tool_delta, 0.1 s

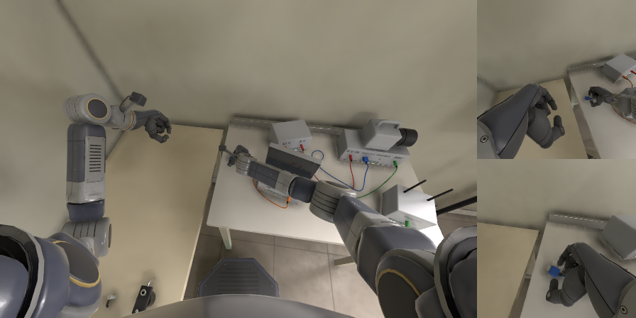R -32 745 503, -44 88 18, 37 0 93, 17, tips 17 24 106, 17 69 108, 6 44 74, -10 40 66, -21 39 59. L -232 476 410, 44 89 -13, 0 -14 -99, 4, tips 17 -33 106, 18 -61 108, 7 -43 74, -10 -40 66, -21 -39 59. Base. Head 0 56. Camera 778, 0 83 56, 100 0 0

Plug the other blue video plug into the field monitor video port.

R496504507498500504501i500500500m500500500r500500500l500500500 L500500500500500500501t501500500i500500499m500500500r500500500l500500500 B500500500
